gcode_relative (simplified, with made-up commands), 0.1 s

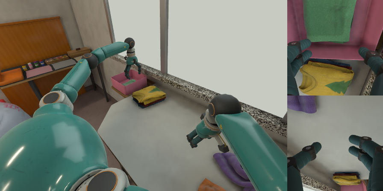R 485 -239 128, 22 26 -94, -91 39 -10, 50, tips 0 -34 145, 12 33 146, -12 33 146. L 654 439 120, 1 -1 -100, 100 1 1, 87, tips 0 53 146, 12 -51 146, -12 -52 146. Base. Camera 106 -402 598, 49 67 -56, 77 -63 -8

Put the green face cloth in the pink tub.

T1 G91 G1 X0.0 Y0.0 Z0.0 A0.0 B0.0 C0.0 S49.8
T2 G91 G1 X1.6 Y-0.1 Z-0.7 A0.0 B0.0 C0.0 S77.7
T2 M100 (thumb) 0.0 -1.1 -0.1
T2 M100 (index) 0.0 2.5 -0.2
T2 M100 (middle) 0.0 1.9 0.0
